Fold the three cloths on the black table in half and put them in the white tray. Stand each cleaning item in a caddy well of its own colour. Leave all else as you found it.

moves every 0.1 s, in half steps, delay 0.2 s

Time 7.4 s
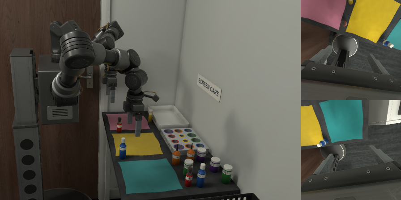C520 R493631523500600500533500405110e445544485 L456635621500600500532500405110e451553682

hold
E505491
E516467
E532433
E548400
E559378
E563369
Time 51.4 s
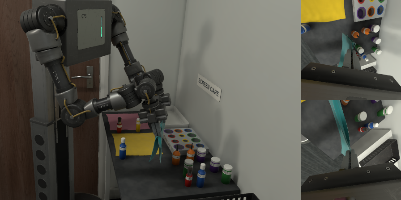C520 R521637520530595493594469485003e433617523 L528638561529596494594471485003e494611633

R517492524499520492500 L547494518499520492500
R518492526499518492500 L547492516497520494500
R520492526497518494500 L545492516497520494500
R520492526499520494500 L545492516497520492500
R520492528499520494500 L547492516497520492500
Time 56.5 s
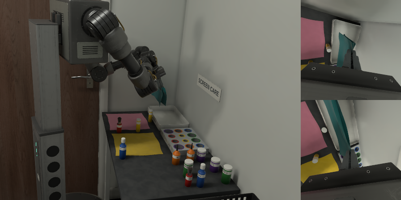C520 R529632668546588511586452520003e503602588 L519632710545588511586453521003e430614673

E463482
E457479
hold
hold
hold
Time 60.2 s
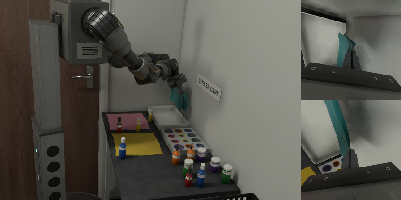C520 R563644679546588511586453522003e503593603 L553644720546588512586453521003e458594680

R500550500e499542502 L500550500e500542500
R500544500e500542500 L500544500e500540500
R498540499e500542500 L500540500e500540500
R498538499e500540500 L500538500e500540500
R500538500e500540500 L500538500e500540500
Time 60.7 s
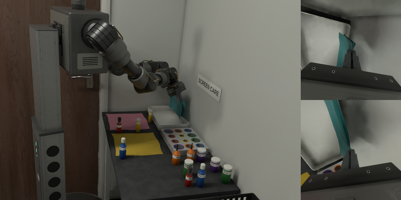C520 R563657679546588511586453521003e502604604 L553657720546588512586453521003e458605680

R500530500e503540500 L500530500e500542500
R500516500e504528498 L500516500e500530500
hold
L498498499
hold
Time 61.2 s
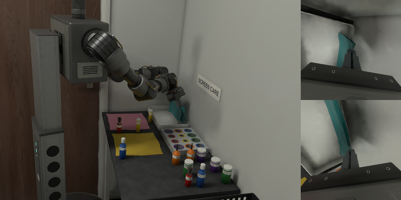C520 R563664679546588511586453522003e503615603 L553665720546588512586453521003e458615680

hold
hold
hold
hold
hold
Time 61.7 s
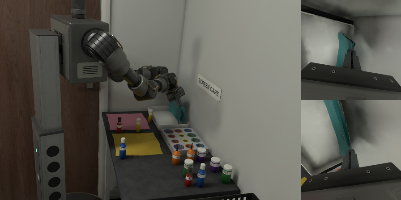C520 R563664679546588511586453521003e503614603 L553664720546588512586453521003e458615680

hold
R500508500 L500508500
R500518500 L500518500
R500524500 L500524500498500499500
R497524500 L497524500
R491522498 L491522498
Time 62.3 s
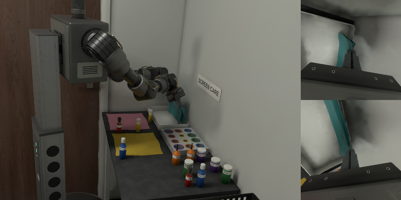C520 R563666679546588511586453521003e503614604 L553666720545588512586453521003e458615680

R485520497 L485520497
R482518494 L479518495
R479514495 L479514495
R478516493 L478516493499498502500
R478516493 L479514495
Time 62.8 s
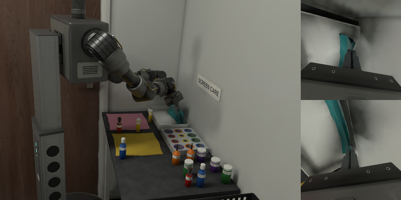C520 R560672678546588511586453521003e501616603 L550672719546588511585453521003e455618679

R480516493 L478516493
R479514495500500503500 L479514495
R479514495 L479516495499500502500
R479516495499500502500 L479516495
R479518495499500502500 L479516495500500503500
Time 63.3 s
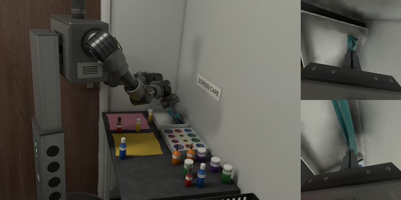C520 R554676677545589511586454521003e498620600 L544676718545588511586453522003e450623676

R479516495 L479516495500500503500
R480516493500500503500 L479516495499500504500
R480518493499500504500 L479518495
R481516496 L482516494499500502500
R481516496498500503500 L479518495498500503500
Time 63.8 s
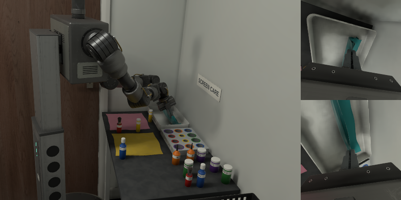C520 R549681675543589511587455521003e495623598 L538681716543590510587456522003e446627674

R479516495 L479516495499500504500
R479518495499500504500 L479516495
R480516493 L480516493500500503500
R482514494499500504500 L482516494499500504500
R484516495 L484516495498500506500
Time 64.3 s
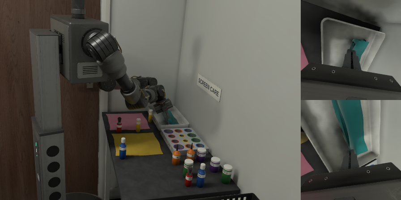C520 R543685674540591510588458522003e492625597 L533685715541591510588458522003e443630673

R484516498499500504500 L484516495
R485516497498498506500 L485516497498500506500
R485516497497498508500 L485516497498500506500
R485516497498500506500 L488514496498500506500
R490512497499500504500 L490514497498500506500
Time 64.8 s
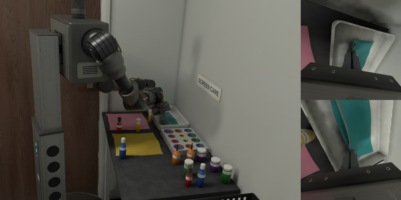C520 R539690673537593509590462522003e490627597 L528690714537593509590462523003e440631672

R494506498499500504500
L498502499
hold
hold
R500500500500500500519 L500498500500500500519
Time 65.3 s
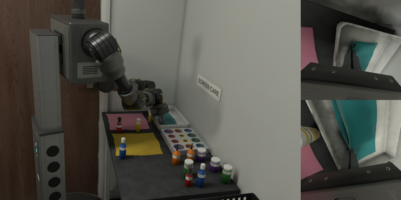C520 R537692672533594508591466523003e489627598 L526692713533594508591466523003e440631673

hold
L500500500
hold
hold
hold
hold
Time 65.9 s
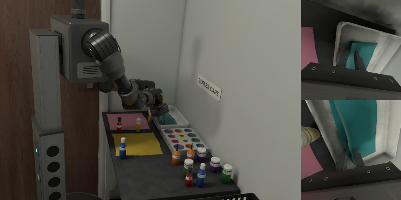C520 R537692672533594508591466523022e489627598 L526692713533594508591466523022e440631673

hold
R497492498 L496492499
R494484498 L494482498
R492478497 L492478497
R490476497 L491476498
R490474497 L491476498
R491474498 L492474497
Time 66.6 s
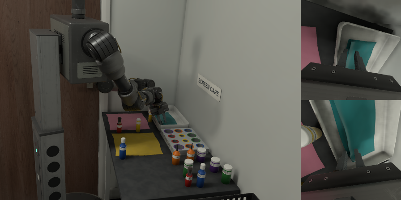C520 R536689672533594508591466523022e489628596 L525689713533594508591466523022e439632672

R494474498 L492474497
R494474498500500500533 L494472498500500500533
R494468498 L496468499
R496462499 L496462499
R496454499 L496456499
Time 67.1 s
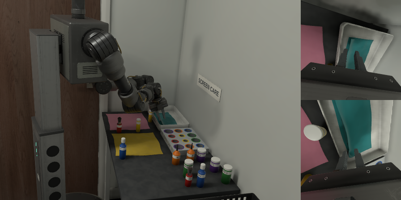C520 R534682671533594508591466523022e490629594 L523682712533594508591466523022e437633672

R497452498 L496452499
R497454498 L496454499
R497460500 L496460499
R497470500 L497470500
R498480499 L500480500
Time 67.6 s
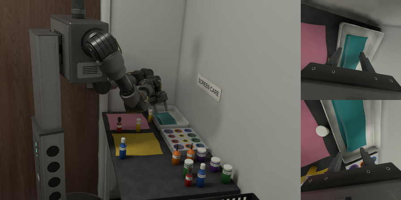C520 R532670671533594509591466523055e492628593 L522670712533594508591466523055e436634674

L500490500
R500498500
hold
hold
hold
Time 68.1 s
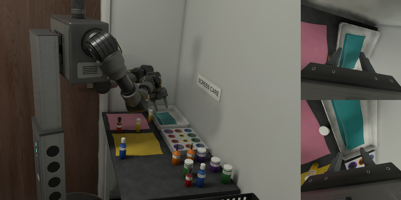C520 R532666671533594508591466523055e494627593 L522666712533594508591466523055e436633676

L501500498
R502500497 L502500497 B500500503
R503500492500502500500 L505500494 B500500507
R504500491 L506500492500502500500 B500500511
R506500489500502500500 L510500490500504500500 B500500514
R508500486500504500500 L515500487500504500500 B500500517
R513500480500506500500 L519498482500504500500 B500500520
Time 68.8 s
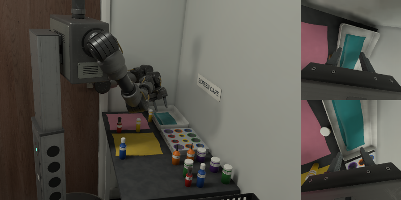C520 R531666672533594509591466524055e494628594 L521666713533594508591466524055e435633676

R514500476498506499500 L523498478500506500500 B500500521
R517500473498506499500 L526500475500506500500 B500500520
R519498472500506500500 L528500474500506500500 B500500519
R519500469500508500500 L529500473500508500500 B500500518
R518500471500508500500 L527498473500508500500 B500500515
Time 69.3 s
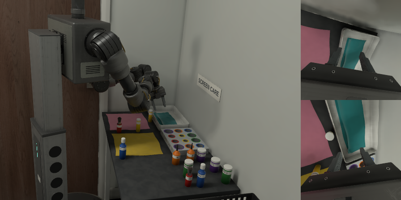C520 R529666675533594509590466526055e496629596 L518666716533594509590466526055e433631676

R517500473500506500500 L525498476500506500500 B500500511
R514500477500504500500 L522498480500504500500 B500500507
R511500480500504500500 L518500481500504500500
R510500484500504500500 L515500484500504500500
R508500489500504500500 L511500489
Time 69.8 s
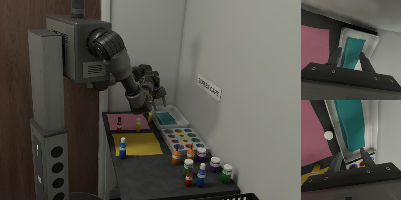C520 R530666674533594509591466525055e499630595 L519666715532594509591466525055e433629676

R504500493 L506500494500502500500
R501500496 L503500497
hold
hold
hold
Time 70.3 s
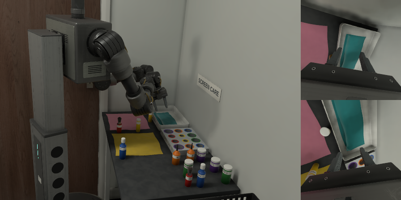C520 R532666671533594508591466523055e500631593 L521666713533594508591467523055e435628675

R493504499 L493504499
R484508496500500503500 L484508496500500503500
R476510493499500504500 L476512493499500504500
R469514492499500504500 L469514492499500504500
R462520491497500506500 L462518491500500506500
R456522488499502507500 L457522489499502507500
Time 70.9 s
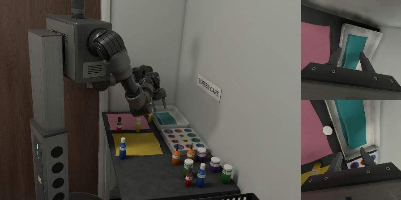C520 R529667670531595508592467523055e499632592 L518667712531595508592468523055e433629675

R455522489499502507500 L456524488497502509500
R453522488497500509500 L455524486497500509500
R453522488499500510500 L455524486497500509500
R455524486499500510500 L453524488497500509500
R456524488497500509500 L455524489499500510500
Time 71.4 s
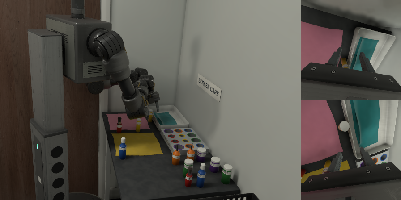C520 R517673668526596506594474523055e493635590 L507673709525597506594474523055e425634674

R453524488496500510500 L456524488499500510500
R453524488497500511500 L455524486497500511500
R456524488497500511500 L453524488496500510500
R455524489497500511500 L455524489496500510500
R453526488497500511500 L455524489497500511500
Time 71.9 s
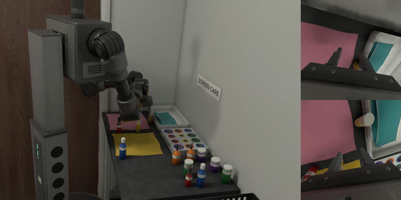C520 R505680664516599504596483523055e485639587 L495680706516599505596483524055e416639674

R455526486497500511500 L456526488497500511500
R456524488497500511500 L455526486497500511500
R457524489496500510500 L456524488497500511500
R460526489497500509500 L459524491496500510500
R466524492499500507500 L466524492497500509500
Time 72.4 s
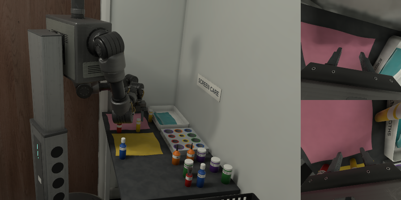C520 R493686661506600502597494524055e476641585 L483686703507600502597493524055e408641673

R473522493500500506500 L473522493499500507500
R484518496500500503500 L486518495
R494516497 L496516499
L500510500
hold
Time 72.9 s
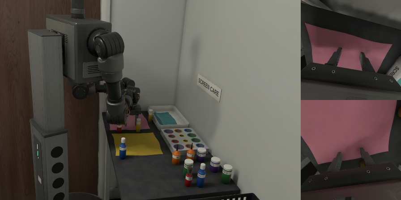C520 R485693659500600500597500524055e470642584 L474692701500600500597500524055e403643672

hold
hold
R500502500 L499502499
R500506500 L500506500
R500508500 L500508500
R500508500 L500506500
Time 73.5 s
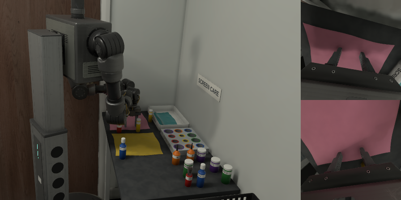C520 R485694659500600500597500524055e469642584 L474694700500600500597500524055e403643672

R500506500 L500506500
R500506500 L500506500
hold
hold
R500504500500500500496 L500504500500500500496
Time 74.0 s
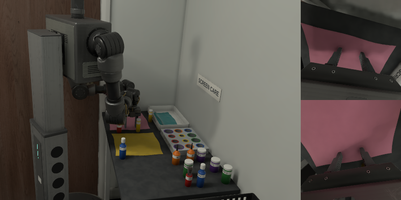C520 R485695659500600500597500524055e469642584 L474695701500600500597500524055e403643671

hold
hold
hold
R500504500500500500495 L500504500499500501495
hold
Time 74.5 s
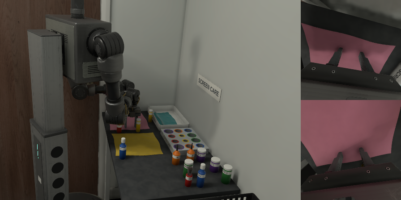C520 R484695659500600500597500524052e469642584 L474695701500600500597500524052e403643671

L500506500500500500500
hold
R500504500500500500496 L500504500500500500496
hold
R503504500
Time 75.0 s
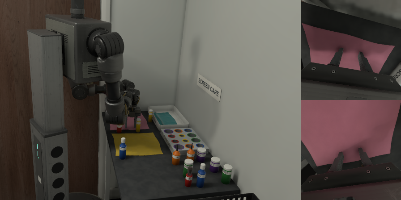C520 R484695659500600500597500524044e469642584 L474695701500600500597500524044e403643671

hold
R501504501500500500495 L500504500500500500495
hold
hold
hold
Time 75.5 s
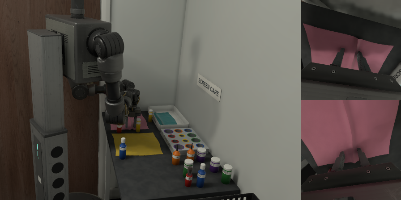C520 R484695659500600500597500524039e469642584 L474695701500600500597500524039e403643671

R500504500500500500495 L500504500499500501495
hold
L500506500500500500500
hold
R500504500500500500496 L497504500500500500496
hold
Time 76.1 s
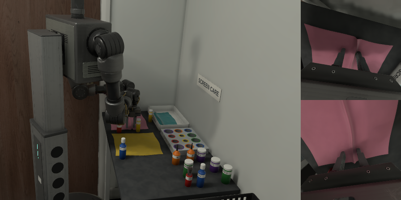C520 R484695659500600500597500524035e469642584 L475695701500600500597500524035e403643671

hold
L500504500
R501504499500500500495 L500504500499500501496
hold
hold
hold
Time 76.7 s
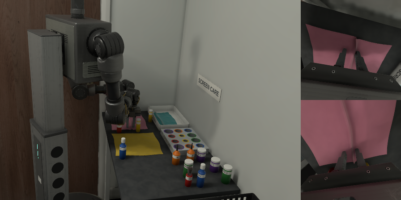C520 R484695659500600500597500524027e469642584 L474695701500600500597500524028e403643671

R500504500499500499495 L500504500500500500495
hold
R503504500500500500500
hold
R503504500500500500496 L499504501500500500496
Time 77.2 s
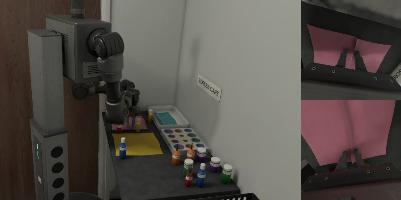C520 R484695659500600500597500524023e469642584 L475695701500600500597500524023e404643671

hold
hold
hold
R500504500500500500495 L500504500501500501495
hold
hold
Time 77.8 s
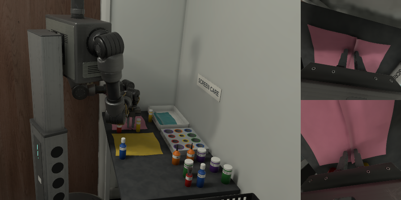C520 R484695659500600500597500524020e469642584 L474695701501600500597499524020e403643671

hold
R501504499500500500492 L500506500499500501492
R501504499500500500492 L500506500499500501492
R500504500
L497504500500500500495
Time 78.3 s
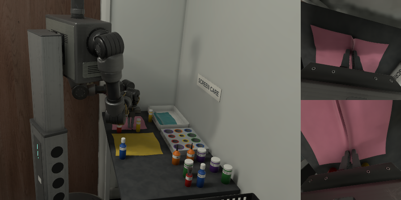C520 R484695659500600500597500524005e469642584 L475695701500600500597500524006e404643671

hold
hold
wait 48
R500500500 L497502500
R500490500e501484501 L497490500e500484497
R500472500500500500495e501466501 L499472501e500466497
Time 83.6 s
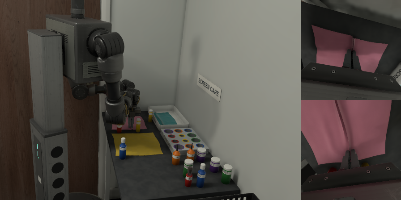C520 R485695659500600500597500524005e469642584 L475695701500600500597500524003e403643671

R500454500e501456501 L500454500e500456500
R499444499e504456499 L500444497e500456503
R500448500e503458500 L500448500e500456503
R500458500e500458500 L501456501e501458501
R500462500e500458500 L500462500e500458500
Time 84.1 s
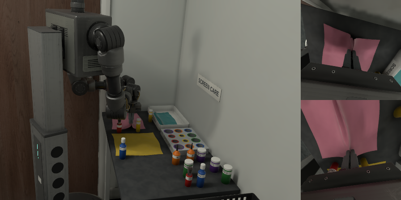C520 R484686659500600500597500524002e470634584 L474686700500600500597500524003e403635671

R500460500e500458500 L500460500e500458500
R499460499e499458499 L500460500e500458500
R499470499e496458499 L500470500e501458496
R500486500e494474500 L500486500e501474496
hold
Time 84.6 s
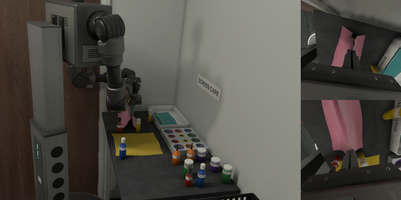C520 R485675659500600500597500524002e469623584 L474675701500600500597500524003e403624671

hold
L500500500
hold
hold
hold
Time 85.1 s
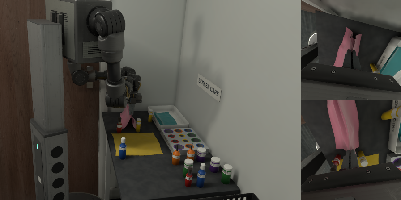C520 R485673659500600500597500524002e469620584 L474673701500600500597500524003e403620671

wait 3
Le497502492
hold
hold
R503492500501500499500 L503490500500500497500e504500490
R506482500503500497500 L504480501501500496500
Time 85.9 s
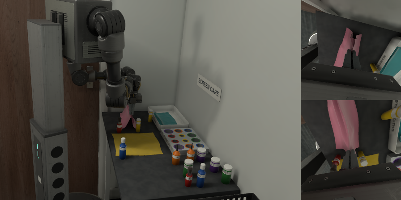C520 R485673659500600500597500524002e469620584 L474673701500600500597500524003e403621670

R507472501507500496500 L506472503500500494500
R510466501508500494500 L510466501501500493500
R511460503508500494500 L514460503503500491500
R516456504508500494500 L516456504503500491500
R518458504510498493500 L520458505501500493500
